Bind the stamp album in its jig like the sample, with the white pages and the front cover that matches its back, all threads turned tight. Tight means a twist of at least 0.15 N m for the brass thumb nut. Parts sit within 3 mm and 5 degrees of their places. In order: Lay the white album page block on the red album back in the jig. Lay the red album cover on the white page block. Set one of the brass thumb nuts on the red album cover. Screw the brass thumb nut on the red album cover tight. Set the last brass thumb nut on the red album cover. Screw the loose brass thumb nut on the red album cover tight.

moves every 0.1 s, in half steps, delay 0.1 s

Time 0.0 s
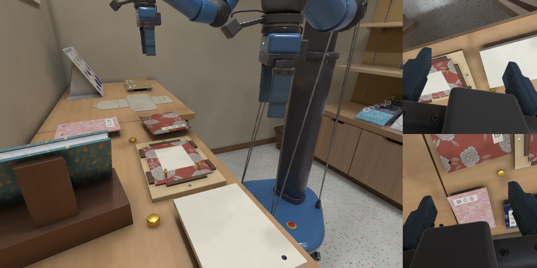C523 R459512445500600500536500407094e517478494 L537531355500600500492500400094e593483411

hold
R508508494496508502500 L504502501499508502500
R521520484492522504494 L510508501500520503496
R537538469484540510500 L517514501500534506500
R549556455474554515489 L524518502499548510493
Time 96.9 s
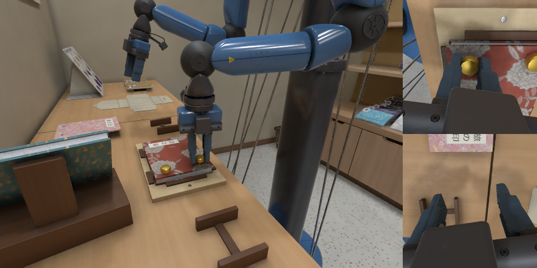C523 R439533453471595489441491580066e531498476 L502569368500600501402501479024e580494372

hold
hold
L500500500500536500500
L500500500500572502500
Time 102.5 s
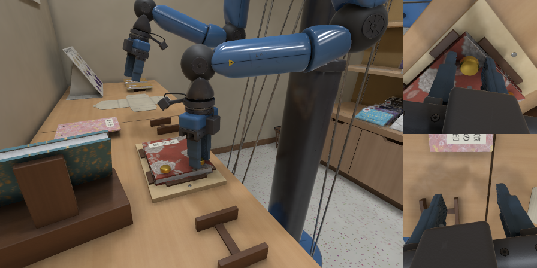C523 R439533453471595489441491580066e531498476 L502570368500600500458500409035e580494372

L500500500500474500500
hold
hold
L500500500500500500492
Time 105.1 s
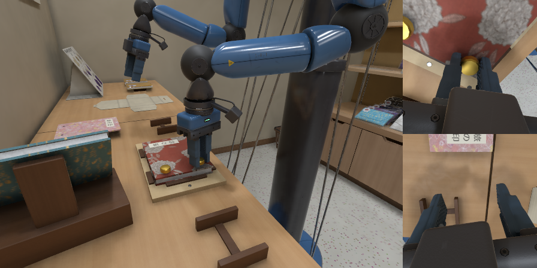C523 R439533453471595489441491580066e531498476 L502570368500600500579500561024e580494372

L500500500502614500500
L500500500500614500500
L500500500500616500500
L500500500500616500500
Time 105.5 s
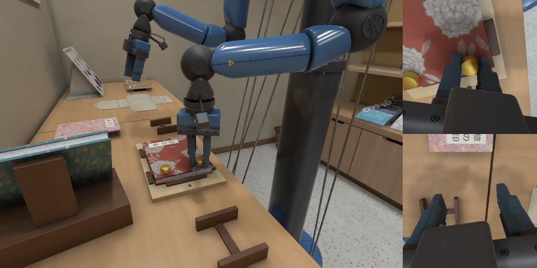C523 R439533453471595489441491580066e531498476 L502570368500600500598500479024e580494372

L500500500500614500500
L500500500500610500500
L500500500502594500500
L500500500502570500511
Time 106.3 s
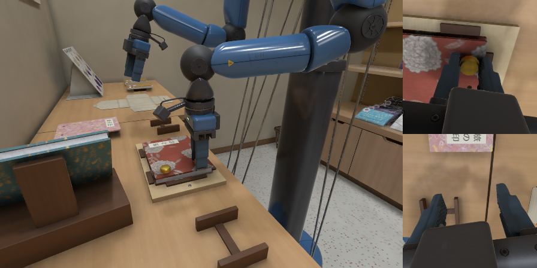C523 R439533453471595489441491580066e531498476 L502570368501600500533500406034e580494372

L500500500500402500500
L500500500500390500500
L502500500500384500500
L502500500498384500500
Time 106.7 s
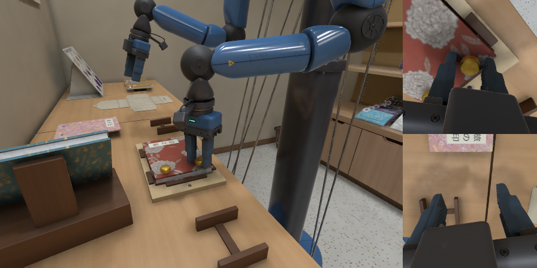C523 R439533453471595489441491580066e531498476 L502570368500600501589500455035e580494372

L500498500498384500500
L498498500500384500500
L500500500500384500500
L500500500500384500500
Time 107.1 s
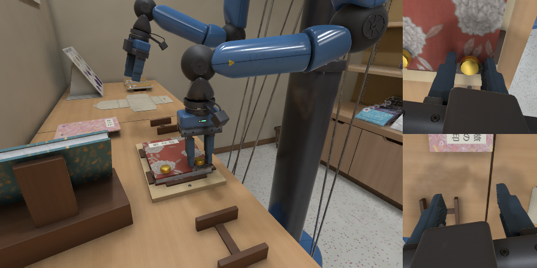C523 R439533453471595489441491580066e531498476 L502570368500600500591500541035e580494372

L500500500500384500500
L500500500500384500500
L500500500500384500500
L500500500500384500500
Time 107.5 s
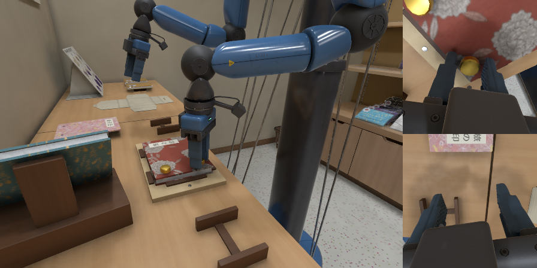C523 R439533453471595489441491580066e531498476 L502570368500600500526500596035e580494372

L500500500500384500500
L500500500500384500500
L502498500500382500500
L502498500500382500500
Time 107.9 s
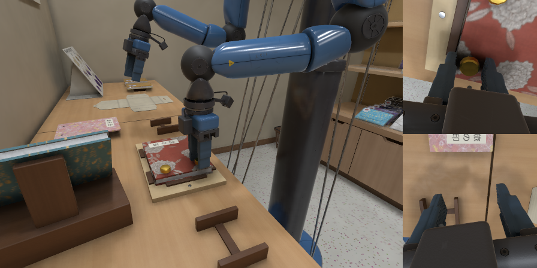C523 R439533453471595489441491580066e531498476 L502570368500600500442500581035e580494372

L500500500500384500500
L500500500500386500500
L500500500500384500500
L500500502500384500500
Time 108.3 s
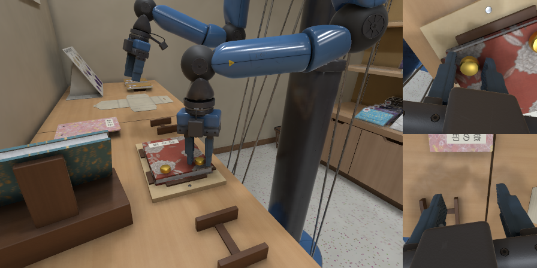C523 R439533453471595489441491580066e531498476 L502570368500600500400500507035e580494372

L500500502500384500500
L500500500500384500500
L500498500500384500500
L500498500500388500482
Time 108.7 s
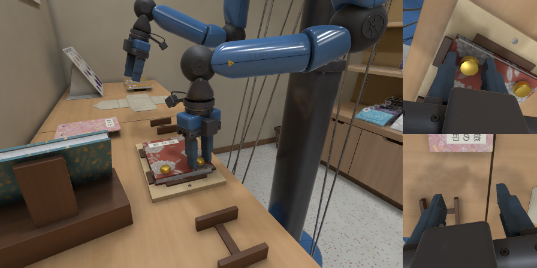C523 R439533453471595489441491580066e531498476 L502570368500600500432500427035e580494372

L500500500500416500500
L500500500500448500500
L500500500500474500500
hold
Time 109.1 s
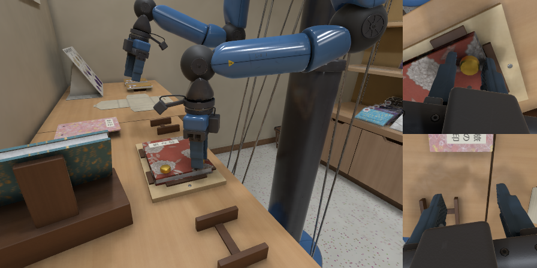C523 R439533453471595489441491580066e531498476 L502570368500600500480500402027e580494372

hold
L500500500500500500500
L500500500500500500492
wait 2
L500500500500538500500
L500500500500578500500
L500500500500598500500
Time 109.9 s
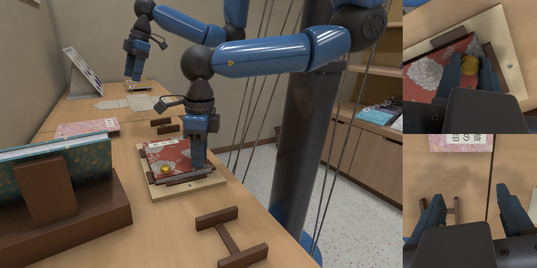C523 R439533453471595489441491580066e531498476 L502570368500600500471500404024e580494372

L500500500500608500500
L500500500500614500500
L500500500500616500500
L500500500502614500500
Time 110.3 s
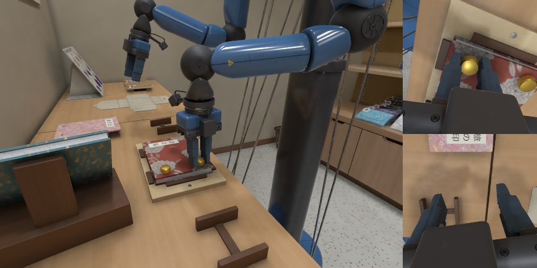C523 R439533453471595489441491580066e531498476 L502570368500600500411500455024e580494372

L500500500502614500500
L500500500500614500500
L500500500500616502500
L500500500500616500500
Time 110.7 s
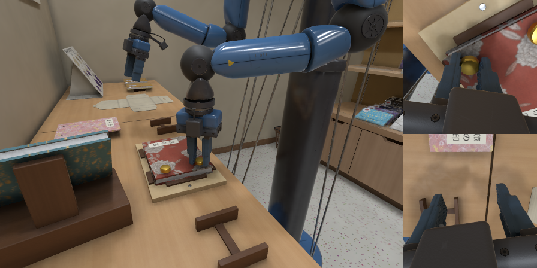C523 R439533453471595489441491580066e531498476 L502570368501600500408500539024e580494372

L500500500500614500500
L500500500500614500500
L498500500500616500500
L498500500502616500500
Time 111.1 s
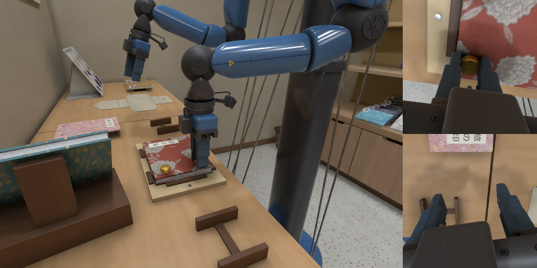C523 R439533453471595489441491580066e531498476 L502570368500600500471500596024e580494372

L498500500502614500500
L500500500500614500500
L500500500500614500500
L500500500500614500500
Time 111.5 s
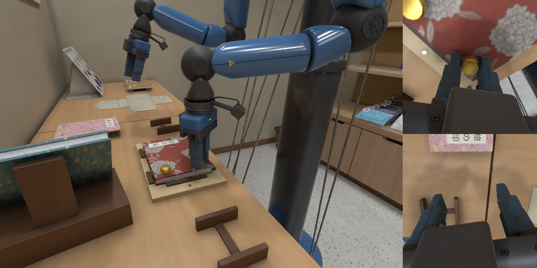C523 R440533453471595489441491580066e531498476 L502570368500600500555500583024e580494372

L500500500500616500500
L500500502502616500500
L500500502502614500500
L500500500500614500500
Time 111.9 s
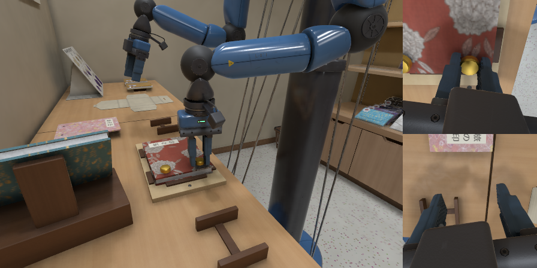C523 R439533453471595489441491580066e531498476 L502570368500600500599500511024e580494372

L500500500500614500500
L500500500500614500500
L500500500500612500500
L500500500502594500500
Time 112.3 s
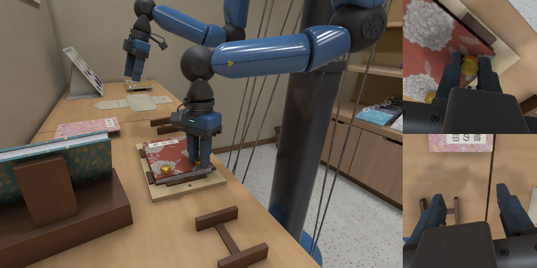C523 R439533453471595489441491580066e531498476 L502570368501600500573500431024e580494372

L500500500502570500511
L500500500500538500500
L500500500500504500500
L500500500500460500500
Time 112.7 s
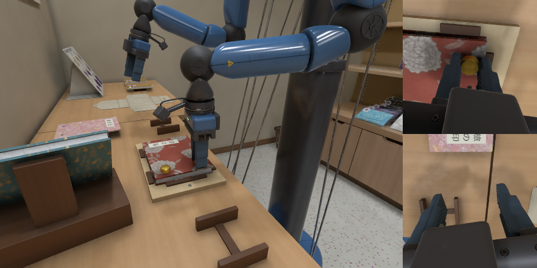C523 R439533453471595489441491580066e531498476 L502570368501600500527500404024e580494372

L500500500500424500500
L502498500500402500500
L502498500500388500500
L500500500500384500500
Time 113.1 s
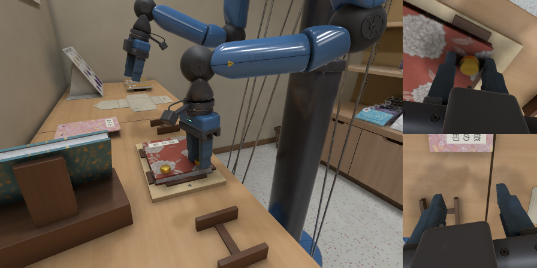C523 R439533453471595489441491580066e531498476 L502570368500600500570500428035e580494372

L500500500498384500500
L500500500498384500500
L500500500500384500500
L500500500500384500500
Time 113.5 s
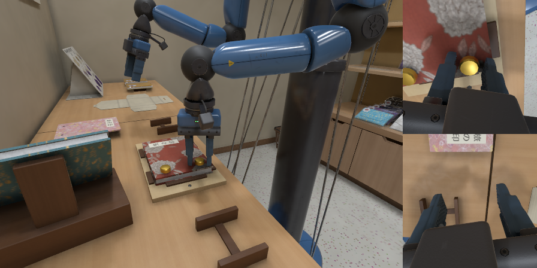C523 R439533453471595489441491580066e531498476 L502570368500600500600500509035e580494372

L500500500500384500500
L500500500500384500500
L500498500500384500500
L500498500500384500500
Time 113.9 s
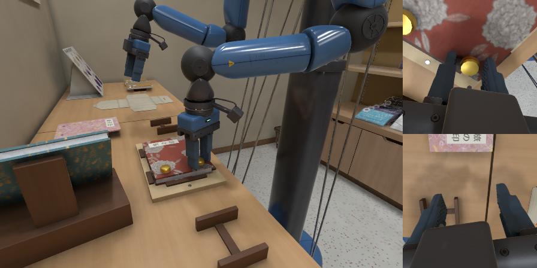C523 R439533453471595489441491580066e531498476 L502570368500600500556500583035e580494372

L500500500500384500500
L502500500500384500500
L500500500500384500500
L500500500500384500500
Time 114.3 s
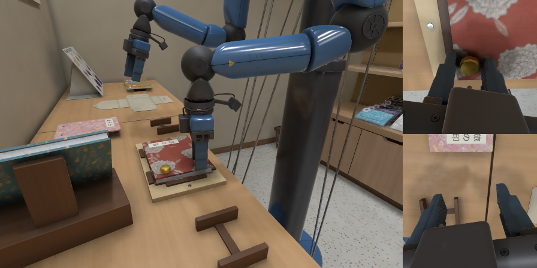C523 R439533453471595489441491580066e531498476 L502570368500600500472500596035e580494372

L500500500500384500500
L500500500500384500500
L500500500500384500500
L500498500500384500500
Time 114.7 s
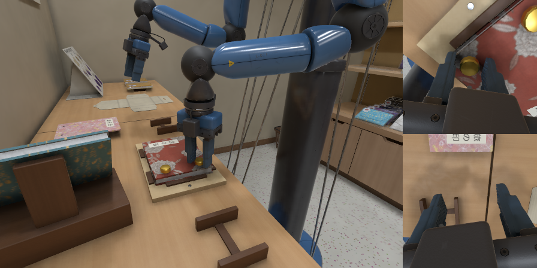C523 R439533453471595489441491580066e531498476 L502570368500600500408500539035e580494372

L500498500500384500500
L500500500500384500500
L500500500500382500500
L500500500500382500500
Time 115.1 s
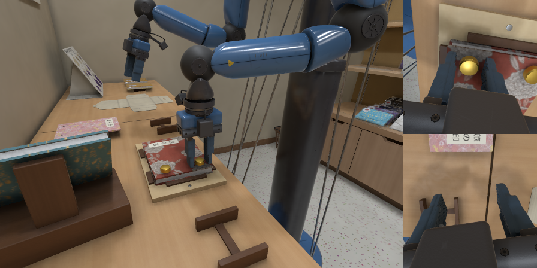C523 R439533453471595489441491580066e531498476 L502570368500600500412500453035e580494372

L500500500500390500482
L500500500500416500500
L500498500500446500500
L502498500500474500500
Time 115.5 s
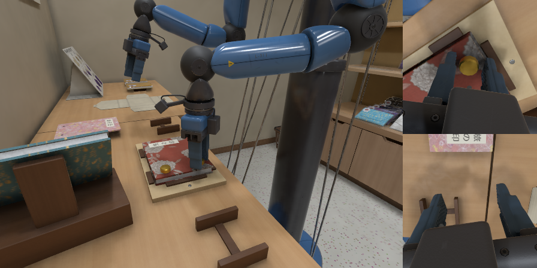C523 R439533453471595489441491580066e531498476 L502570368500600500471500404035e580494372

L500500500
hold
L500500500500500500493
L500500500500500500504
hold
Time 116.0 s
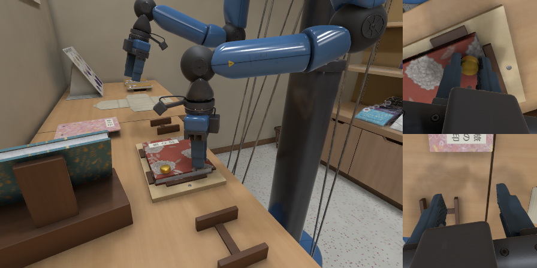C523 R439533453471595489441491580066e531498476 L502570368500600501482501402023e580494372

hold
L500500500500538500500
L500500500500578500500
L500500500500600500500
L500500500500610502500
